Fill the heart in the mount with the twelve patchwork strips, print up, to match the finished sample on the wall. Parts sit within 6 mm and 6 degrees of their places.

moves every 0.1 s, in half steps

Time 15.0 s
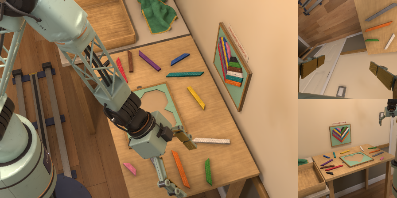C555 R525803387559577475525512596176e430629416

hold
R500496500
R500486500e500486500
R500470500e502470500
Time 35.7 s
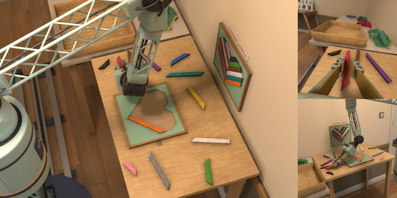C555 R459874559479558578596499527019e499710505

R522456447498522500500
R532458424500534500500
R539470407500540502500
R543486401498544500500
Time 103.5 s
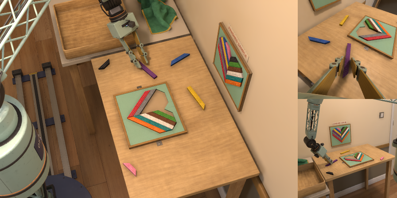C555 R481879573538582457425500433031e429700568

hold
hold
hold
hold
R500494500
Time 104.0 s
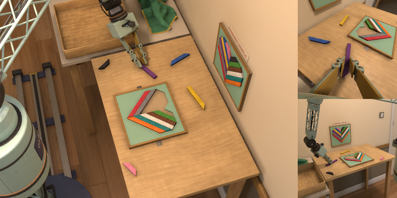C555 R481878573538582457425500433020e429700568

R500486500
R501472494500496500500
R502462486500488500500
R506460475500478500500
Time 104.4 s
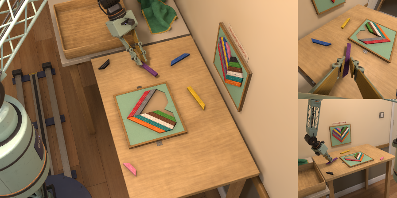C555 R481872571541582460430500428020e428694567

R508466461500468500500
R508472451498462502500
R507480453498462502500
R507488457498466500500
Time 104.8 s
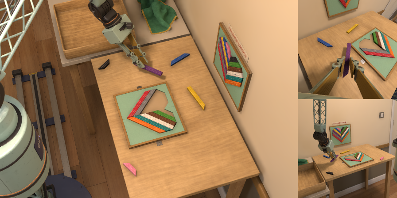C555 R483867561550582474453500412020e429682561

R508494459498468502500
R506494458498468502500
R506494458500468502500
R506494458500466502500
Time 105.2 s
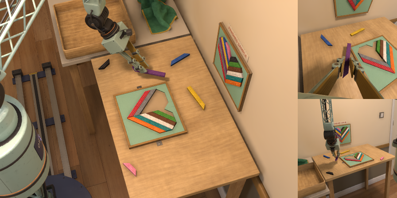C555 R484865552554583486477499403020e433678557

R507496457500466502500
R507498457500466502500
R507498455500462502500
R510500451500460502500
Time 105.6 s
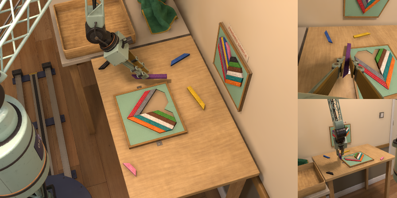C555 R486865542555583501505498400020e443676550

R510500449502458502500
R508502447501454504500
R509504443501452504500
R509506441501452504500
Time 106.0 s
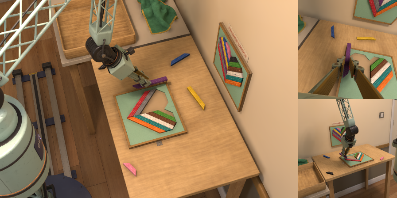C555 R487865530550585518538498408020e461678536

R509508445501452504500
R510508447501454504500
R510508447501454504500
R510510445501454504500
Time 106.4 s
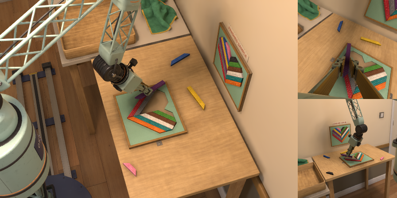C555 R488867518540586533567497425020e483682514

R511510443501454504500
R510508449501456504500
R509506455501462504500
R509504467502474502500
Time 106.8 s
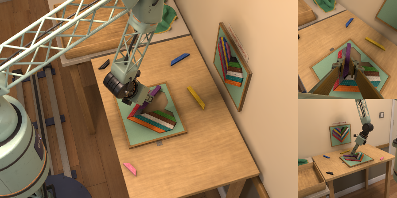C555 R489868508527586543585499448020e498683488

R507502481500486502500
hold
R502500498498498500500
hold
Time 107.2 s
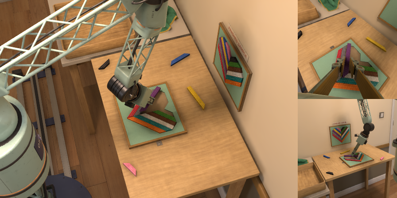C555 R490868507525586544588499452020e500682482

hold
R500500500502500500500
hold
hold
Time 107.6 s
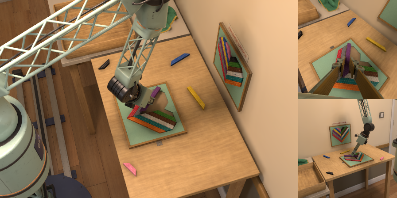C555 R490868507525586544588500452020e500682481

R500510502502498500500
R500520502502496500500
R500524502
R500520502
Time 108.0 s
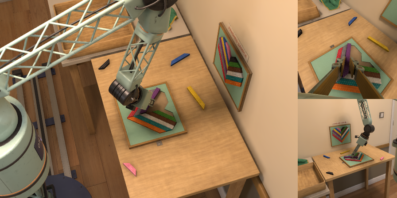C555 R490872507524586546589500454020e502686481

R498514500
R498512500
R498506502
R499502506
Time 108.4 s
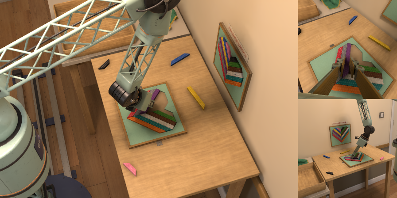C555 R490874507524586546588500453020e503690481

R497502504502500500500
R498504502504500499500
R498506502
hold
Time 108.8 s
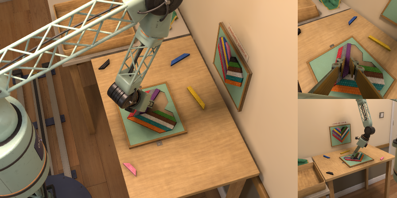C555 R489875507525585547588500453020e504692481

R498502502502498500500
R498500502
hold
hold
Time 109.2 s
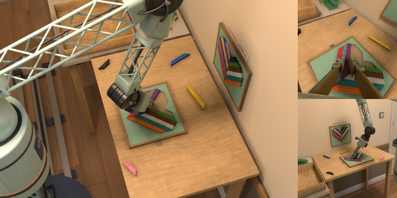C555 R489875507525584547588500453020e505692481

hold
hold
R500500500500500500500
hold
hold
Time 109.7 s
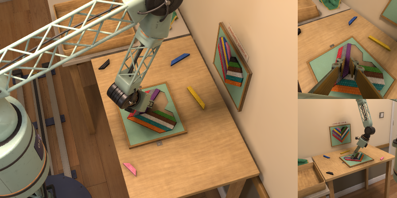C555 R489875507525585547588500453020e504692481

hold
R500500500500500500512
hold
hold
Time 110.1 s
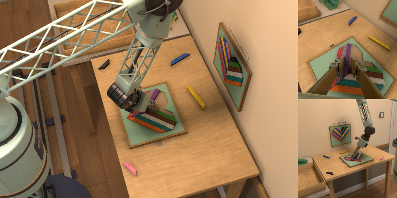C555 R489875507525585547588500453032e504692481

hold
R500498502
R500490502500498500500
R504480503502496500500
R514468500504492501500
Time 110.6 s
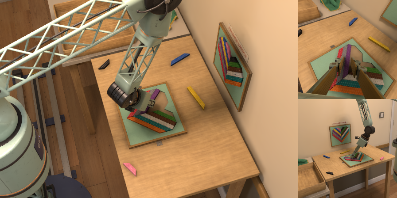C555 R489873508525584548589500454032e504690480

R534464501506484499500
R560468505513474496500
R578476506517466497500
R585484503519464497500
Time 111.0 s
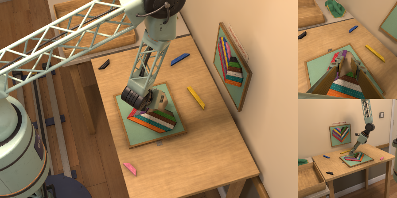C555 R501866509518580557595500470032e506682466

R581490502519466497500
R579498502518466499500
R576504504518466499500
R577504502516468498500
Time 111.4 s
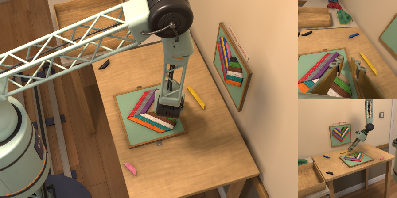C555 R518865510502572569600501495032e510686451

R578508504518468501500
R580512504518468501500
R581516502518468501500
R576516504518470501500
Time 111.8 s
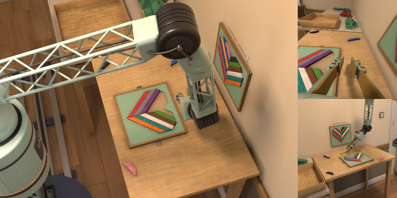C555 R535868510482563575598502521032e516701443

R574520505518472503500
R568518506516474502500
R560516505514478502500
R544510505512486500500
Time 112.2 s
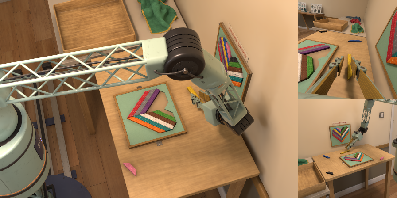C555 R549871511463555575590502543032e521723442

R524506504508496499500
R510502503504502499500
hold
hold
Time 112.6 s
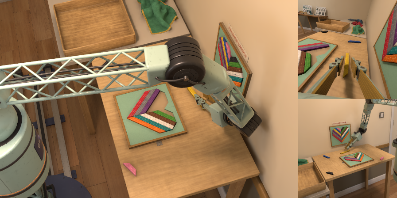C555 R553872511460553575589501546032e521729442

hold
hold
R500500500
hold
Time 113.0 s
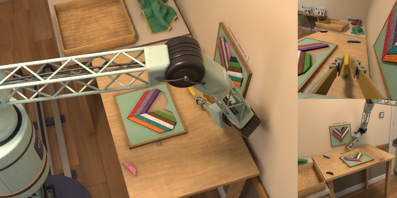C555 R552872511461553576589501546032e521729442

hold
R500510500
R500520502
R500528502500502498500
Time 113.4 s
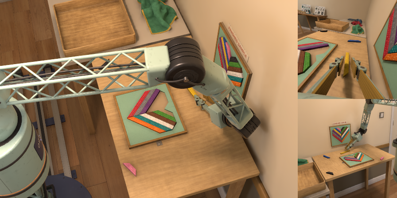C555 R552874511461553575589501546032e521731442

R498528502
R496522499
R500516500
R500508500
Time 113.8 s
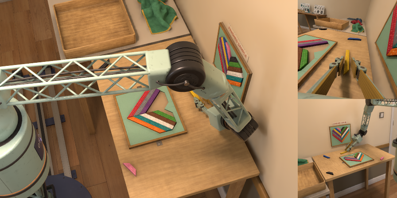C555 R552879512462553576589500545032e522735442

R500504500
hold
hold
R500500500500502500468
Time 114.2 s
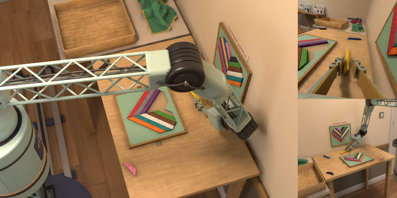C555 R552879512462553576589500545032e522735442

hold
R500500500500500500500
hold
R500498500
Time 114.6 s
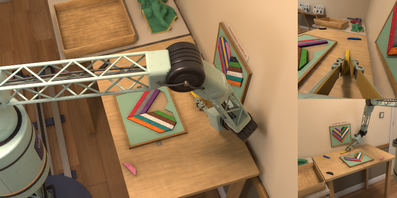C555 R552879512462553576590500544020e522735442

R500490500
R498478500
R486466498500506500500
R472458496498514500500
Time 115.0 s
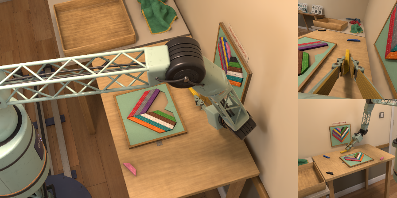C555 R550874511466553578591500541020e521729441

R454458495498522500500
R440464493498528500500
R431472491496530499500
R425480490496532501500
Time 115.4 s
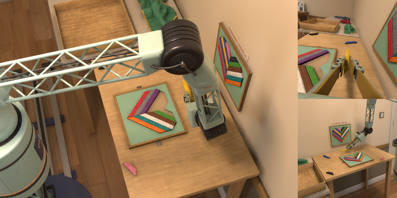C555 R537867510487555583598498517020e518709438

R420488492495534503500
R418492491497536504500
R418498491497536504500
R418504491497536504500
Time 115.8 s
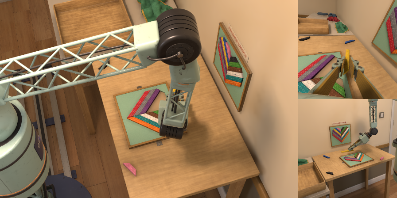C555 R519866508511557581599499487020e516699439

R418508493497538504500
R414512491498540502500
R419514489498540502500
R429516491498534502500
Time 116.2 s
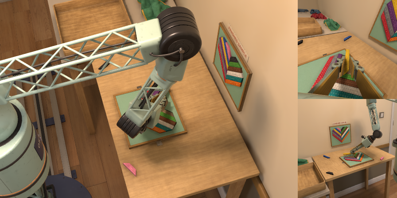C555 R501868505533560573591500458020e517706449

R444512493498526500500
R468506497500518500500
R486504502
R496502501502502500500
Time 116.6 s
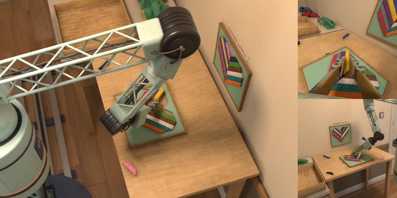C555 R494869504541561568586499449020e517715458

R500500502
hold
hold
hold
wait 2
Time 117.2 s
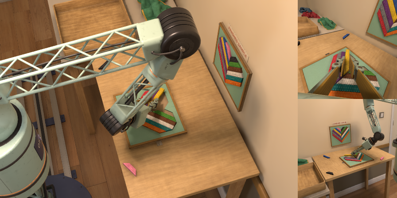C555 R494869505541560568586500449020e517715458

R498508500
R498516500500498498500
R500520500
R500520500500500500500
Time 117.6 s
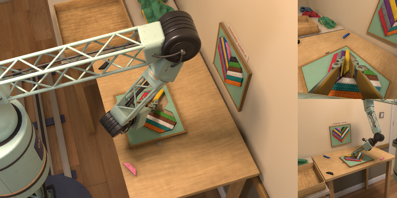C555 R494872505541560569586499450020e518719458

R500516500
R500512502
R499506504
R499502506
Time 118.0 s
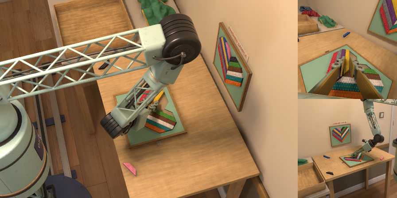C555 R494875505541560569586499449020e518722459

R497504504500500498500
R496506501503500496500
R496504499504500499500
hold
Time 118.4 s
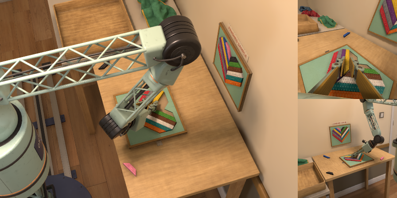C555 R494876506542559569586499449020e518725459

R498500502502498500500
hold
hold
R500500500500500500500
hold
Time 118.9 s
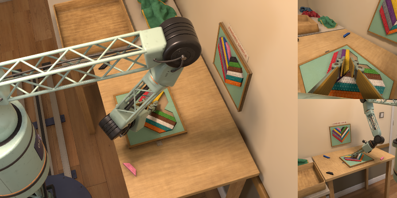C555 R494876505542558569586498449020e518725459

hold
hold
R500500500500500500512
hold
hold
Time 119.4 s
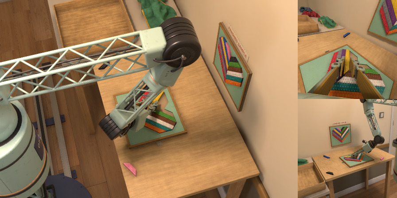C555 R494875505542558569586498449028e518725459

hold
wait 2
R500498502
R500490502
R501478506
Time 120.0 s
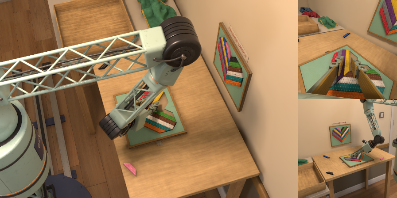C555 R494875506542558570586499449032e518724459

R506468515
R515466533502504500500
R526468555502508500500
R537474575500512500500
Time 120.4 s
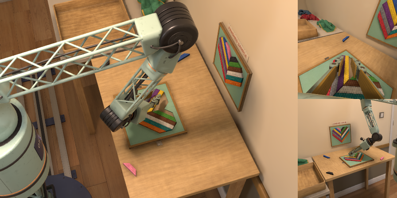C555 R497868512543558569585500447032e515715469

R541484589498514500500
R542492594498516500500
R544494594500516498500
R544496594500516498500
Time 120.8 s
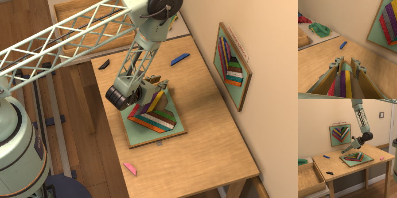C555 R506865532549558565580501439032e503706495

R544500594498518498500
R542504595498518500500
R542506595498518500500
R544510594498518498500
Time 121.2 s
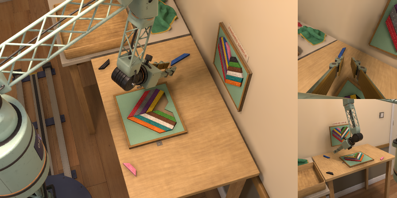C555 R516866553556557560573502431032e490702516

R542514594498518498500
R543516592498518500500
R541516589496516499500
R536514578496514497500
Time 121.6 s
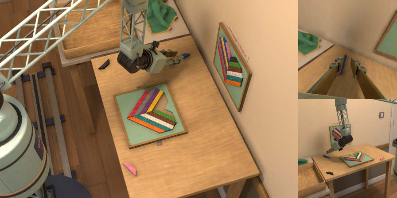C555 R526869573562557554565501424032e478703531

R527510563498512500500
R520506543500510500500
R510502524
R504502511
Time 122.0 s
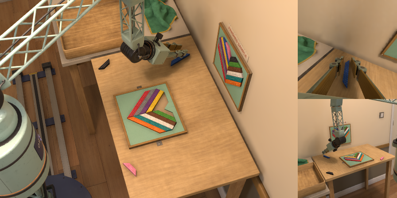C555 R531871583565557550560501420032e473705538

hold
hold
hold
hold
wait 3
